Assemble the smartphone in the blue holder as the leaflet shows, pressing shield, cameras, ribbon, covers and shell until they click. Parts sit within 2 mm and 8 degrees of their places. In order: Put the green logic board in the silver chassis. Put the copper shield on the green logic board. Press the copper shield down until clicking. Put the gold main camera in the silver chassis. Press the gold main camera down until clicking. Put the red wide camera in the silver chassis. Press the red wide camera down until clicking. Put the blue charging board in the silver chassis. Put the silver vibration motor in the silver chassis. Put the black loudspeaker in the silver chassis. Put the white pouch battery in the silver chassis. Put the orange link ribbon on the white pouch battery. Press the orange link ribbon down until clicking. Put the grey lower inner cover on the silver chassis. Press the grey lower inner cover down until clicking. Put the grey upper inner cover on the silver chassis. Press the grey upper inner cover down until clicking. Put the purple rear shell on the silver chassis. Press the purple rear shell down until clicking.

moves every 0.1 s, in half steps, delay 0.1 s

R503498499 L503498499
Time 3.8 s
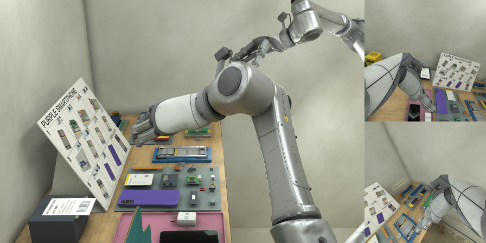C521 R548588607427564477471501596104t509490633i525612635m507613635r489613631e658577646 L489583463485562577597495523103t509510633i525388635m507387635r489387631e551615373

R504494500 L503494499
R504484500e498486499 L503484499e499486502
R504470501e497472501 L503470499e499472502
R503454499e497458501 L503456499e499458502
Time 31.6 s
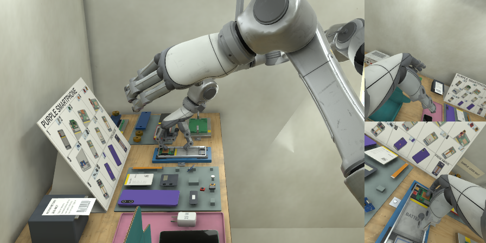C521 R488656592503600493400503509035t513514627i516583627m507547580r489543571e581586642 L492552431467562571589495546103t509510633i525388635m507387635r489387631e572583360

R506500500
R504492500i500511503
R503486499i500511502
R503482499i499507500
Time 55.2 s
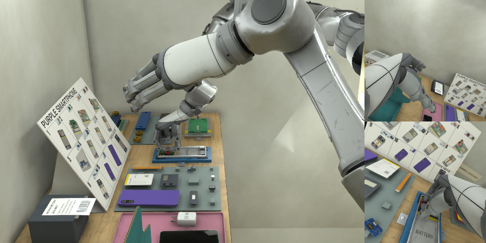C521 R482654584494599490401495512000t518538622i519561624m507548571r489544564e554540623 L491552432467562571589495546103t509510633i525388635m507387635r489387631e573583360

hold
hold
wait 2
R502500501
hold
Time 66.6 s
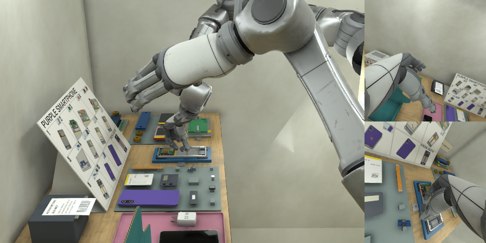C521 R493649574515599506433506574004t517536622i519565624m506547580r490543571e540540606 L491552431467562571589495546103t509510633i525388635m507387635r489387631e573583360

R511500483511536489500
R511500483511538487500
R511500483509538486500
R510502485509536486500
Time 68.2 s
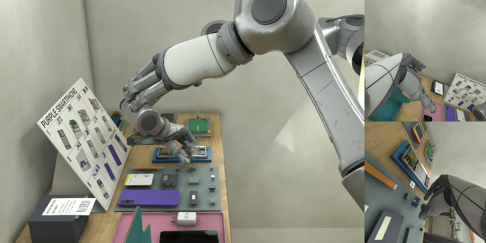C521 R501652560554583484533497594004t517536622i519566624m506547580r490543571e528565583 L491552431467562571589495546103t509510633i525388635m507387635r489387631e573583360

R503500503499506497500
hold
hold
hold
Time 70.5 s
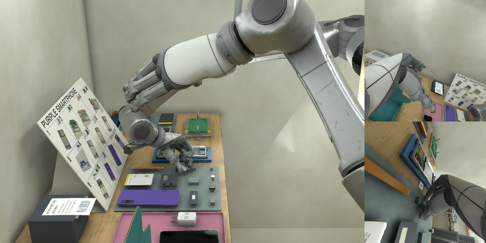C521 R499659562555581479538498592003t517537622i519565624m506547580r490543571e528574580 L491552431467562571589495546103t509510633i525388635m507387635r489387631e573583360

Rt501506500i501494500
Rt501506500i501494500
Rt501505500i501494499
Rt500503499i500497498
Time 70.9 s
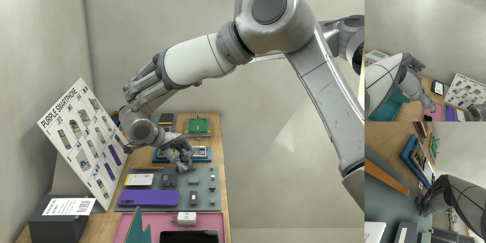C521 R499659562555581479539498592000t518542623i519561625m506547580r490543571e528573580 L491552431467562571589495546103t509510633i525388635m507387635r489387631e573583360

Rt501505497i501495497m500500497r500500498
Rr500500497
R504496501i501495498m500500496r500500497
R504492501m500500497r500500497
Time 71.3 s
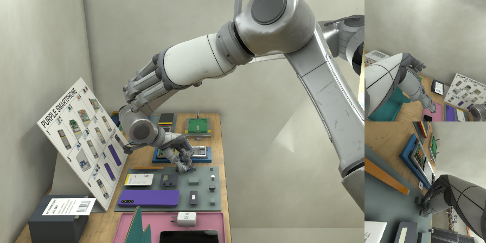C521 R499659562555581479538498592000t518542623i519561625m506547578r490543569e528574580 L491552431467562571589495546103t509510633i525388635m507387635r489387631e573583360

R502486501t500504498i500496498m500500497r500500497
R502480501m500500497r500501498
R502476501
R504476501
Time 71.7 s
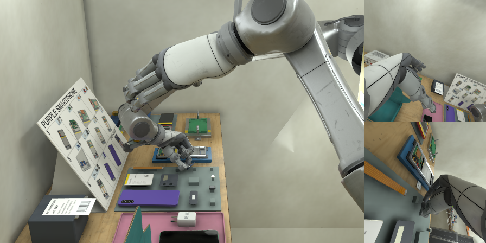C521 R499657562555581479538498592000t518542623i519561625m507547574r490544566e528572581 L491552431467562571589495546103t509510633i525388635m507387635r489387631e573583360

R504486501
R503494503
hold
hold
R504496501502506501500
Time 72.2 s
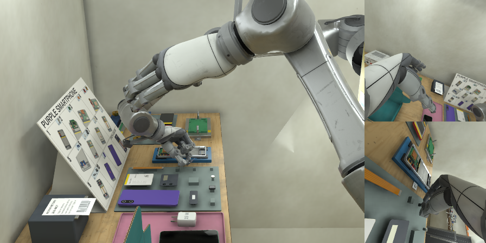C521 R499654562555581479538498592000t518542623i519561625m507547573r490544565e528570582 L491552431467562571589495546103t509510633i525388635m507387635r489387631e573583360

R503494503501514503500
R506490507504522506500
R507488509505530508500
R511486511507536511500
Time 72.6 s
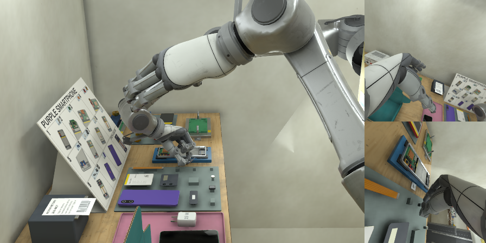C521 R499653562551582476547497588000t518542623i519561625m507547573r490544565e528569584 L491552431467562571589495546103t509510633i525388635m507387635r489387631e573583360

R511488515507538509500
R511488515507538509500
R511490515508538507500e513490533
R511492515508536507500
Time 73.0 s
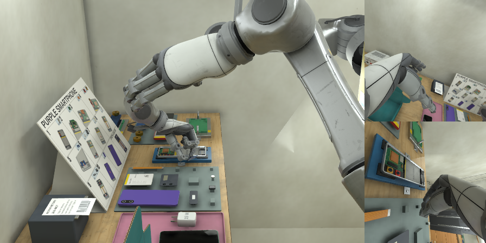C521 R501651564538587469569496573000t518542623i519561625m507547573r490544565e531567593 L491552431467562571589495546103t509510633i525388635m507387635r489387631e573583360

R511492515511536506500
R511492515511538506500
R511494515511538506500
R513494516511538504500
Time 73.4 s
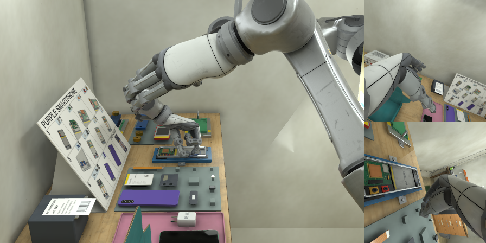C521 R502650567523592467588496548000t518542623i519561625m507547573r490544565e536564603 L491552431467562571589495546103t509510633i525388635m507387635r489387631e573583360

R513494516510538502500
R511496515510536502500
R510496514512536502500
R510496512512538502500
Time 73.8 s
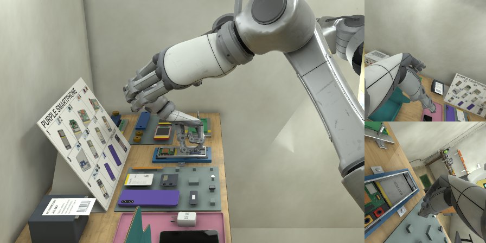C521 R504649570513594470596495526000t518542623i519561625m507547573r490544565e539563609 L491552432467562571589495546103t509510633i525388635m507387635r489387631e573583360

R511496515513538500500
R512498513511536500500
R510498512511536498500
R510498512511538498500
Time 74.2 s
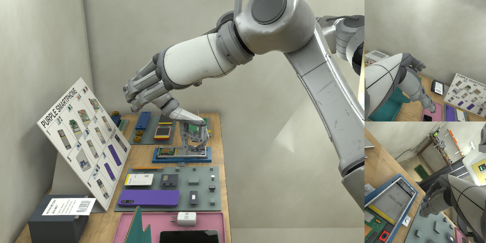C521 R505649573505597476600494498000t518542623i519561625m507547573r490544565e543562614 L491552432467562571589495546103t509510633i525388635m507387635r489387631e573583360

R510498514511538498500
R510498514510536495500
R510498512510536495500
R508500512510536495500e510492512
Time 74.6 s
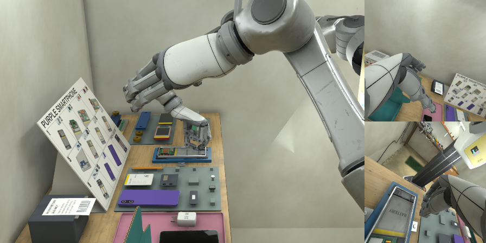C521 R507649576502599484595493471000t518542623i519561625m507547573r490544565e547561619 L491552432467562571589495546103t509510633i525388635m507387635r489387631e573583360

R508500514511538493500e510496512
R508498514509538493500e513500516
R510500512509538493500
R508500512509536493500
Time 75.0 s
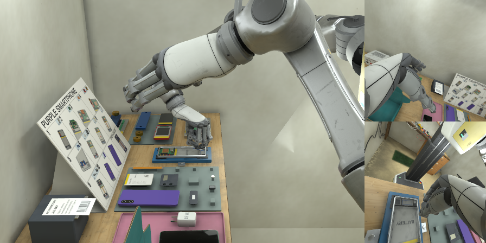C521 R508649579503600491583492445000t518542623i519561625m507547573r490544565e550560623 L491552432467562571589495546103t509510633i525388635m507387635r489387631e573583360

R508500514507536492500
R508502514508538490500
R508504514508538490500
R508504514506536489500
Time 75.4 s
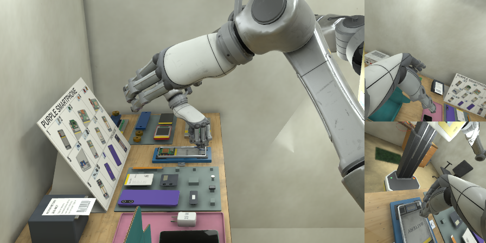C521 R510650582508600496565492424000t518542623i519561625m507547573r490544565e554560627 L491552432467562571589495546103t509510633i525388635m507387635r489387631e573583360

R508504514506536489500
R506504513504538489500
R506504513504538489500
R506506513504536489500
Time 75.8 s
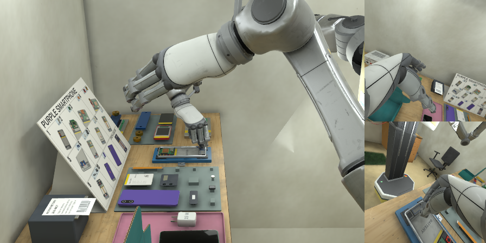C521 R511651584516599497542491409000t518542623i519561625m507547573r490544565e558560630 L491552432467562571589495546103t509510633i525388635m507387635r489387631e573583360

R506508513502536488500
R507510511502538490500
R505510510502538490500
R504508508500534489500e510502508
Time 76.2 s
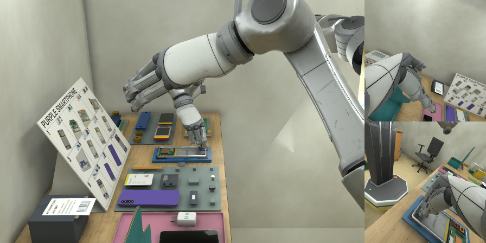C521 R512653587523597494515491402000t518542623i519561625m507547573r490544565e562561634 L491552432467562571589495546103t509510633i525388635m507387635r489387631e573583360

R503508503499530491500
R502504501498522493500
R502502501500514496500
hold
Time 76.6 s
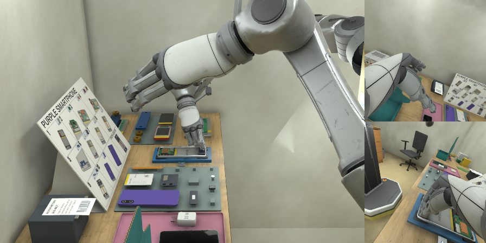C521 R513655588528595488493490401000t518542623i519561625m507547573r490544565e564561636 L491552432467562571589495546103t509510633i525388635m507387635r489387631e573583360

hold
hold
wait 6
R501498496
hold
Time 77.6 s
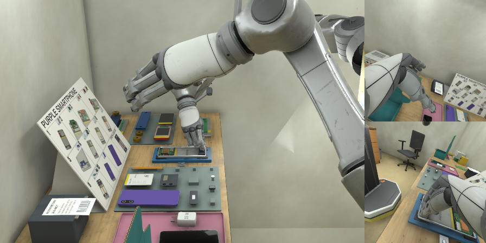C521 R512655588529595488490490401000t518542623i519561625m507547573r490544565e565562636 L491552432467562571589495546103t509510633i525388635m507387635r489387631e573583360

hold
hold
R504500501501500503500
R503500503500500504500
R503500503
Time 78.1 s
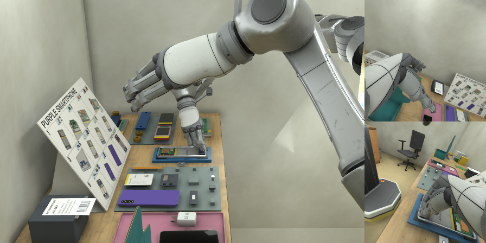C521 R512655588528595488490490401000t518542623i519561625m507547573r490544565e565562636 L491552432467562571589495546103t509510633i525388635m507387635r489387631e573583360

hold
hold
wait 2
R503500499
R502502501
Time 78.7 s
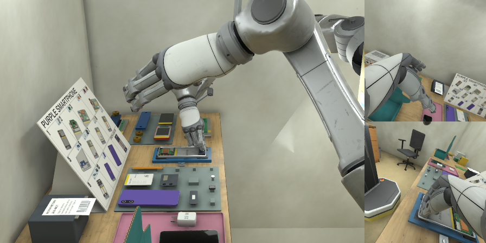C521 R512655588527596488490490401000t518542623i519561625m507547573r490544565e566562636 L491552432467562571589495546103t509510633i525388635m507387635r489387631e573583360

Rt500503499i501497498
R501500498t500501500i500499500
Rt500499500i500501500
hold
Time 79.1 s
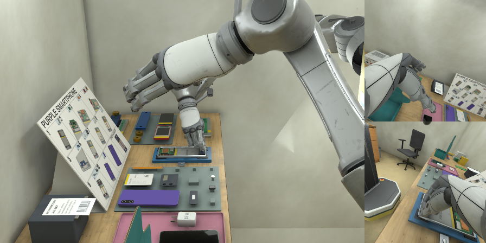C521 R512656588527596488490490401000t518542623i519561625m507547573r490544565e565562636 L491552432467562571589495546103t509510633i525388635m507387635r489387631e573583360

R502498501t500498500i500502500
Rt499496500i499504500m500500502r500499503
Rt499495500i499504499m500499504r500499504
Rr500499504
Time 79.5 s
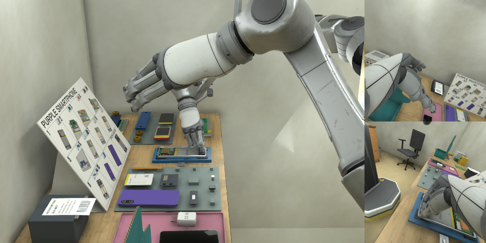C521 R512656588527596488490490401000t518540623i519563625m507547573r490544566e565562636 L491552432467562571589495546103t509510633i525388635m507387635r489387631e573583360

Rm500499503r500500503
Rm500500502
Ri500499500m500500502
R503492499i500499500m500501502
R503486499
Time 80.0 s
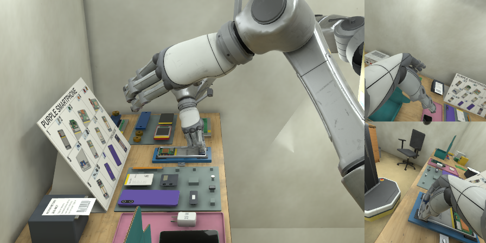C521 R512656588527596488490490401003t517536623i518566624m507546578r490543571e565562636 L491552432467562571589495546103t509510633i525388635m507387635r489387631e573583360

R503476499
R503470499
R502474501
R502482501
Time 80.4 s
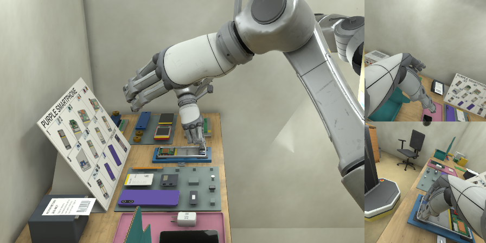C521 R512651588527596488490490401004t517536623i518566624m507547579r490543571e567559637 L491552432467562571589495546103t509510633i525388635m507387635r489387631e573583360

hold
R503496499
hold
hold
hold
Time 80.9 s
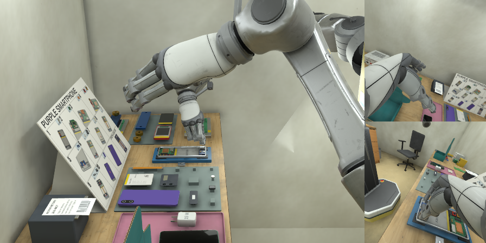C521 R513650588527596488490490401004t517536623i518566624m507547579r490543571e567558637 L491552432467562571589495546103t509510633i525388635m507387635r489387631e573583360

R500502500503500503500
R498508499509498505500
R497512497517498511500
R496518494525498514500
R500518496527498514500
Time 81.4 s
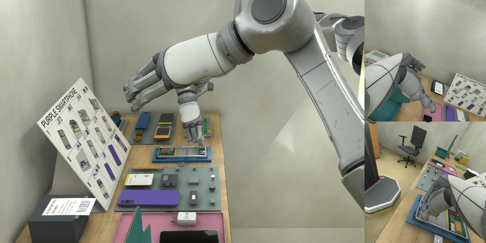C521 R512652588523597494491496400004t517536623i518566624m507547579r490543571e566557637 L491552432467562571589495546103t509510633i525388635m507387635r489387631e573583360

R500514496523498513500
R501510498515500510500
R503506497511500506500
R504504500
